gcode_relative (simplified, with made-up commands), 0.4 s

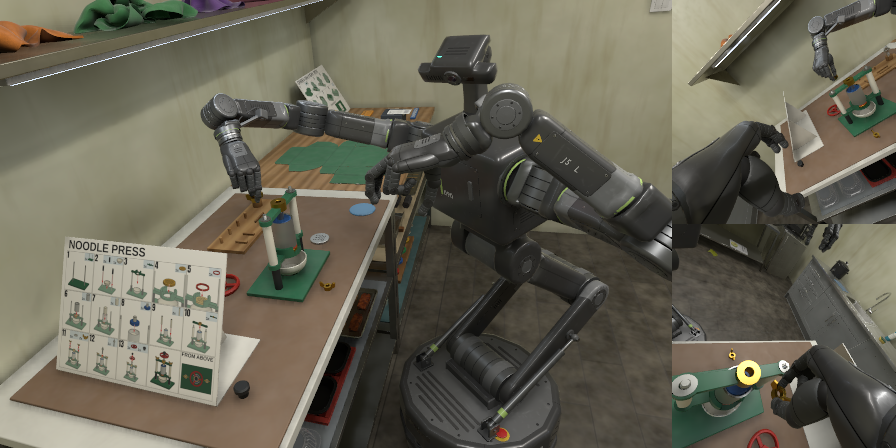R 568 -219 265, 0 0 -100, -3 100 0, 7, tips 15 31 124, 16 61 125, 7 45 63, -10 43 56, -22 42 51. L 441 235 384, 22 -20 -96, -71 64 -30, 66, tips 15 -6 124, 24 -87 125, 7 -88 125, -10 -41 66, -21 -39 60. Base. Camera 830 823 736, -36 -80 -48, -88 46 -10

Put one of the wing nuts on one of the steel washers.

T1 G91 G1 X1.3 Y59.5 Z4.8 A0.3 B-0.2 C11.2 S0.0
T2 G91 G1 X-0.1 Y1.7 Z-0.3 A0.0 B0.0 C0.0 S66.3
